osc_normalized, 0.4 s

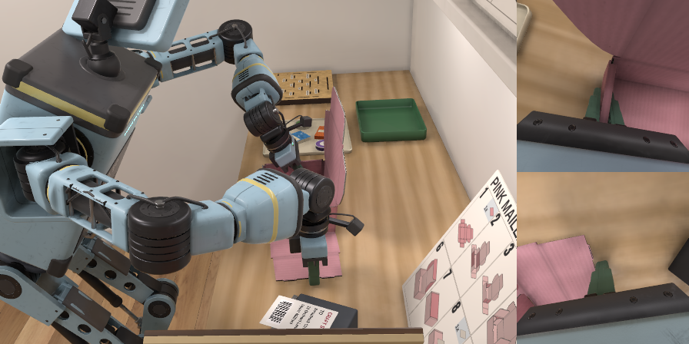R 566 -257 13, 0 0 -100, 8 -100 0, 0. L 556 133 25, 50 6 -86, 6 -100 -4, 10. Base. Camera 576 -1161 764, -10 87 -48, 99 7 -8

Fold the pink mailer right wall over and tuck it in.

[-0.002, 0.012, -0.023, 0.000, 0.000, 0.000, 1.00, 0.000, 0.000, 0.000, 0.000, 0.000, 0.000, 0.87, 0.000, 0.000, 0.000]
